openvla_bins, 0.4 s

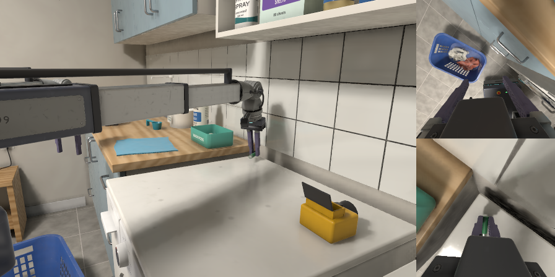R 173 51 1065, 12 90 42, 85 13 -52, 12. L -533 46 1099, 0 97 24, 95 8 -30, 80. Camera 339, 0 -97 -24

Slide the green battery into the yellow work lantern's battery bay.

131 133 89 143 105 113 0 128 128 128 128 128 128 255
